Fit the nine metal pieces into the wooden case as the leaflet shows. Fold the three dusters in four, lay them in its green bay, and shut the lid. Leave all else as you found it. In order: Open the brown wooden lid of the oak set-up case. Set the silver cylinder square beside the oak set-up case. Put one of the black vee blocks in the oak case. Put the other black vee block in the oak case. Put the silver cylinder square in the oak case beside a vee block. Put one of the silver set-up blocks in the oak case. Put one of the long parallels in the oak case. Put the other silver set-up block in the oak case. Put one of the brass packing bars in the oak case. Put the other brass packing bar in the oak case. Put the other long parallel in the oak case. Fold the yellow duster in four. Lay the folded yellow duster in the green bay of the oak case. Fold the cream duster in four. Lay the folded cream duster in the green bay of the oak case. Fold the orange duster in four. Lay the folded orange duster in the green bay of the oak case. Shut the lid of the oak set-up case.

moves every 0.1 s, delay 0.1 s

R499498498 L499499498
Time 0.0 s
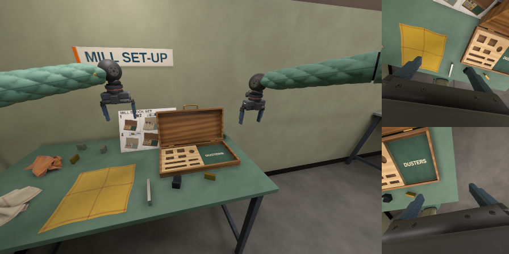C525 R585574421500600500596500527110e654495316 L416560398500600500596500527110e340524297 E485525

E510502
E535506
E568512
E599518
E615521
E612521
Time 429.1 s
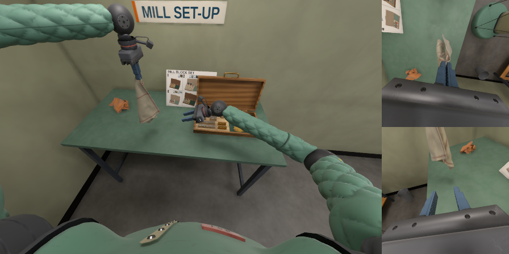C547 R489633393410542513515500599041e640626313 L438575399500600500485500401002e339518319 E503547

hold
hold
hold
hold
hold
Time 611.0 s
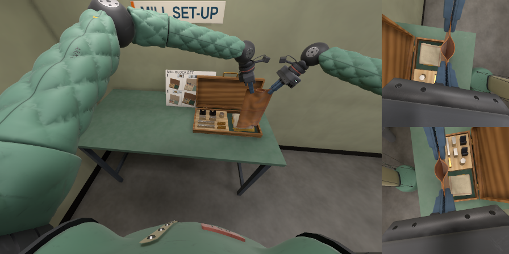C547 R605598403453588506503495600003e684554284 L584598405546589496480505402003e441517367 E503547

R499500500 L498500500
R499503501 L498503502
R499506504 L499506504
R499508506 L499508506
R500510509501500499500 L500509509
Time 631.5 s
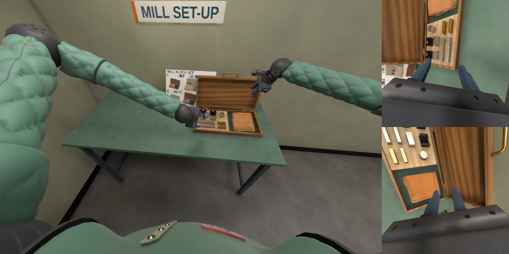C547 R597612433486586548506452588030e676560301 L511636389540573555478566428066e382530357 E503547

R482476522498503496500 L452498492502499503500e454516476
R482476522498504496503 L452499493502499503507e455515474
R483478524497504496500 L453499494502500502500e455519470
R483481526497503496500 L452502494502500502508e453524466
R482485528498503497500 L452502496502499502500e456520465
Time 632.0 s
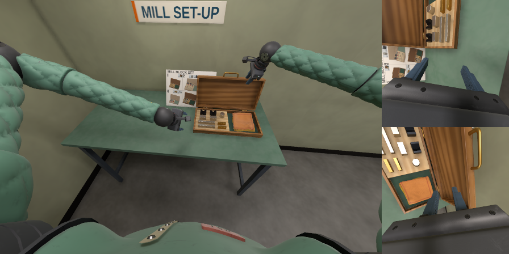C547 R589600445494589545508456589033e665554316 L488636386535573559475568431080e357536343 E503547

R482488529499502497500 L453503495502499502507e459522463
R483493530499502497500 L453503495502499503500e461518462
R484495531499502498500 L452503496502499503507e464513461
R484496532499502498500 L453502496502499502500e466517458
R485498531499502498500 L453504496502499502505
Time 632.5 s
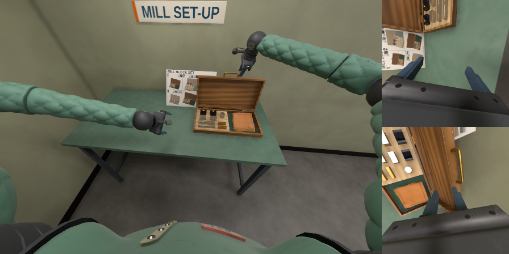C547 R581596461501591542509458591033e651551331 L464638384531572562473569433102e335546321 E503547

R486499527 L459503496502500502500
R489499523500501499500 L465501497502500502500
R494499517500501499500 L476501497
R497499512500501499500 L484500497501499501500
R499499506 L492499498e498505496
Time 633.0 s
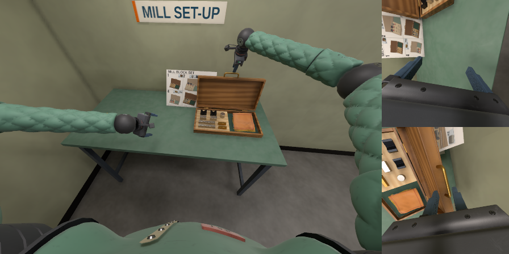C547 R575596475504592540510460591033e638550343 L444640383529571564472570435107e322550301 E503547

Le501506501
hold
hold
hold
R501498498
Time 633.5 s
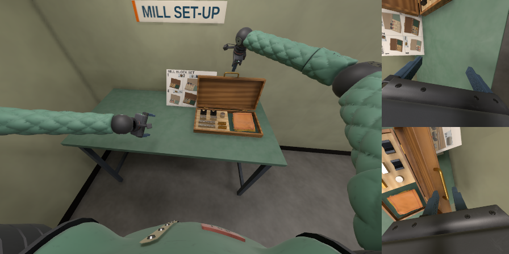C547 R574596477505592540511460591033e635550344 L442639382528571565472571435107e320552298 E503547

R502498498 L501499499
R504498498 L503499499
hold
R502499498
R501499498
hold
